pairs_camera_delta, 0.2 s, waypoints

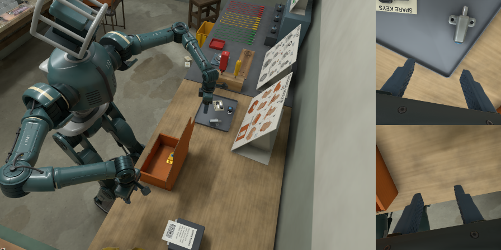R -219 269 1020, -6 63 78, -34 72 -61, 48. L 93 -101 1394, -6 63 78, -5 78 -63, 69. Base. Camera 1100, 5 -64 -77

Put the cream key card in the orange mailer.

R: position x=+0 y=+0 z=+0 | L: position x=+47 y=-23 z=+37 rotation rx=+0.1 ry=-2.2 rz=-3.4 | base forward=+0 left=+0 turn_left=+0.0
